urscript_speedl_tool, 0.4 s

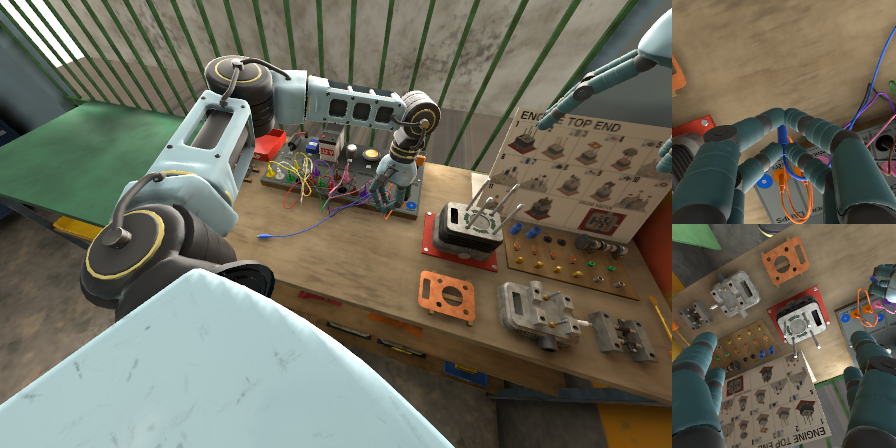R 353 172 272, 0 100 0, -74 0 68, 112, tips 19 -66 131, 19 66 131, -19 66 131, -19 -66 131. L 126 444 388, -11 98 -13, -79 -1 61, 0, tips 18 6 130, 19 -6 131, -19 -9 131, -19 9 131. Base. Head 43 54. Camera 1398, 0 81 59, 100 0 0

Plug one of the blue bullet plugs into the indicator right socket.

speedl(in_tool([0.000, 0.000, 0.000, 0.00, 0.00, 0.00]), a=5) # right
rq_move(0) # right
set_thumb([0.000, 0.000, 0.000]) # right
set_index([0.000, 0.000, 0.000]) # right
set_middle([0.000, 0.000, 0.000]) # right
set_ring([0.000, 0.000, 0.000]) # right
speedl(in_tool([-0.201, -0.065, -0.003, -0.01, -0.79, -0.01]), a=5) # left
rq_move(255) # left
set_thumb([0.000, 0.000, 0.000]) # left
set_index([0.000, 0.000, 0.000]) # left
set_middle([0.000, 0.000, 0.000]) # left
set_ring([0.000, 0.000, 0.000]) # left
set_base([0.000, 0.000, 0.000])
set_head([0.00, 0.00])
